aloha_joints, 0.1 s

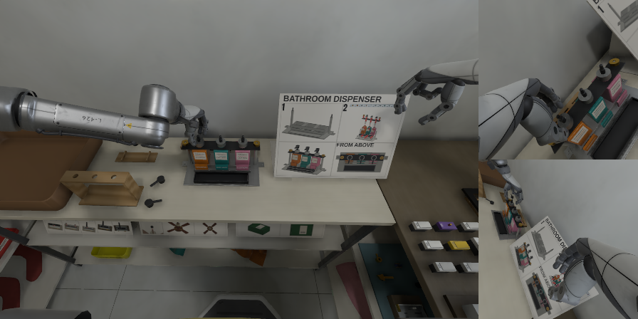R joints 101 104 -102 123 105 -42 -1, 550 -415 327, -1 0 -100, 82 57 0, 36, tips 14 24 134, 26 77 136, 7 77 135, -11 43 71. L joints 76 60 -96 119 36 -51 81, 638 150 149, 0 0 -100, -95 31 0, 41, tips 14 -22 134, 26 -80 136, 7 -80 135, -11 -43 71. Torso joints 784. Base. Head 1 51. Camera 132 0 653, 63 1 -78, 2 -100 0
[1.331, 1.056, -1.677, 2.070, 0.635, -0.884, 1.409, 0.40, 0.014, -0.022, 0.134, 0.026, -0.080, 0.136, 0.007, -0.080, 0.135, -0.011, -0.043, 0.071, 1.771, 1.817, -1.785, 2.143, 1.827, -0.734, -0.010, 0.35, 0.014, 0.024, 0.134, 0.026, 0.077, 0.136, 0.007, 0.077, 0.135, -0.011, 0.043, 0.071, 0.784, 0.000, 0.000, 0.000, 0.019, 0.885]

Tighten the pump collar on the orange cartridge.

[1.306, 1.046, -1.676, 2.059, 0.606, -0.881, 1.416, 0.40, 0.014, -0.022, 0.135, 0.026, -0.079, 0.136, 0.007, -0.080, 0.135, -0.011, -0.044, 0.071, 1.772, 1.818, -1.785, 2.144, 1.827, -0.734, -0.010, 0.35, 0.014, 0.025, 0.134, 0.026, 0.077, 0.136, 0.007, 0.076, 0.135, -0.011, 0.043, 0.071, 0.784, 0.000, 0.000, -0.001, 0.019, 0.885]
